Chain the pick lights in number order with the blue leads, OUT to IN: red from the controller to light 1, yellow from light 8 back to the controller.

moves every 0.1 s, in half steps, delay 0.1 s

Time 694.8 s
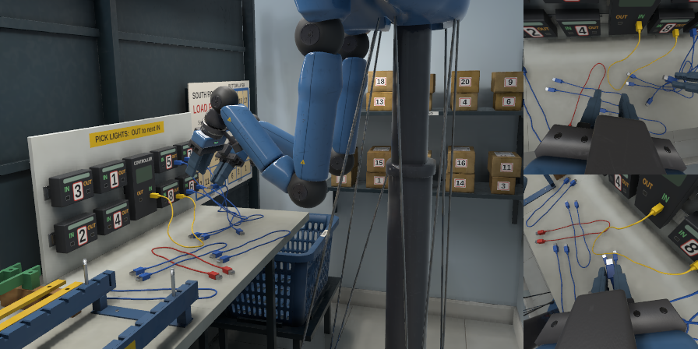C511 R458578654450575457434499575015e560564660 L449561607459587529558500582034e524564560

R463484520501534502500
R458488520500536500500
R455494522498536501500
R453500523499536503500
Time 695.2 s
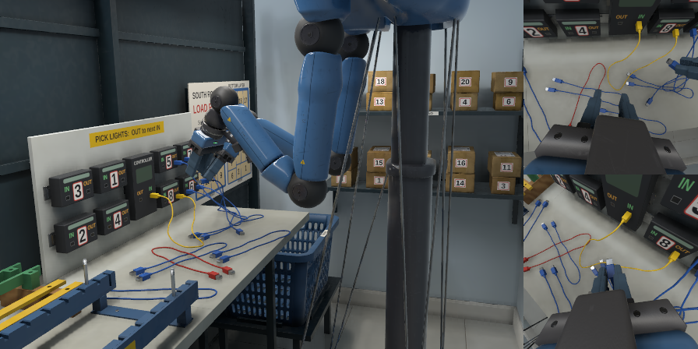C511 R448575659438574474460499592015e556564660 L449561607459587529558500582034e524564560

R456506524499536503500
R458510520499534503500
R463516520501534502500
R468524516500536500500
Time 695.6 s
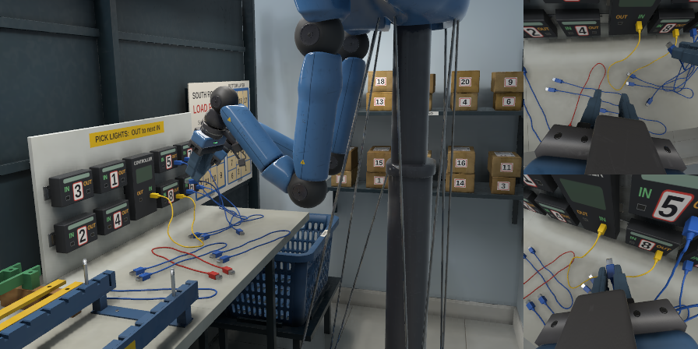C511 R440577664433573489482499598015e553563660 L449561607459587529558500582034e524564560

R474532515498536501500
R479538511499536503500
R484544508501536502500
R485550507500534500500
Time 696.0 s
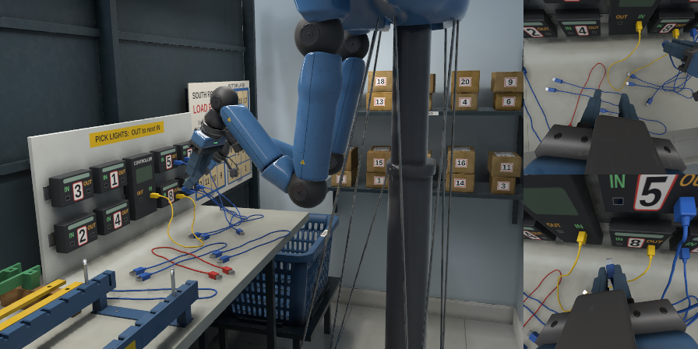C511 R434585667432573508510499599015e551563659 L449561607459587529558500582034e524564560

R481552508498532501500
R476548511498530501500
R473532510498518501500
R473512510500508500500
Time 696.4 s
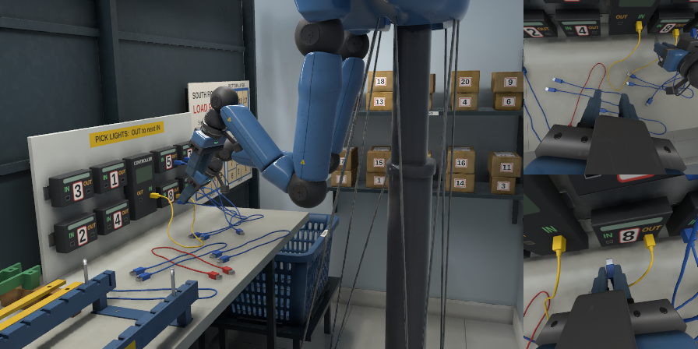C511 R429595669435573523533500594015e548562657 L449561607459587529558500582034e524564560

R481502508
R489500505
hold
hold
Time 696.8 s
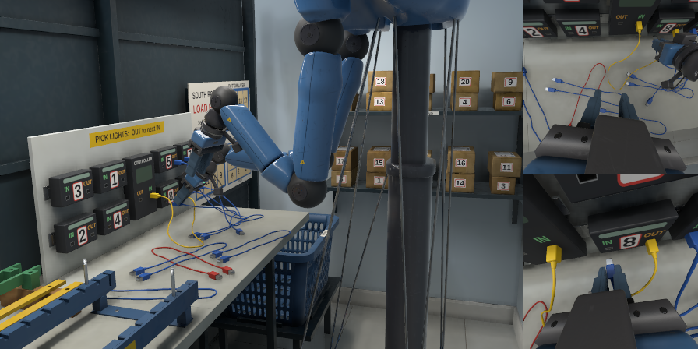C511 R425596670436573524535500594015e543561657 L449561607459587529558500582034e524564560

R500498500
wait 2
R495496503
R488492508
R485494510497500499500
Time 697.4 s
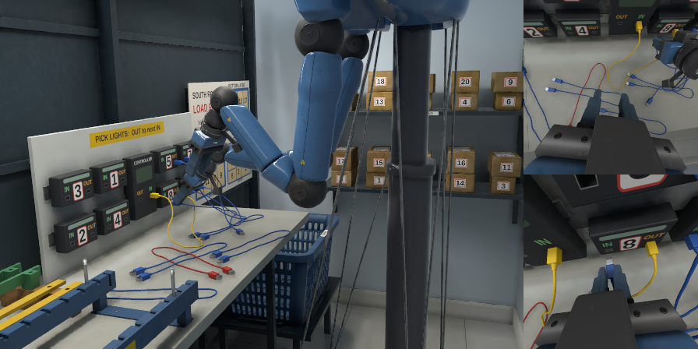C511 R424596671435573524535500594015e542561657 L449561607459587529558500582034e524564560

R485496510
R485496507
R484498505
R484500505
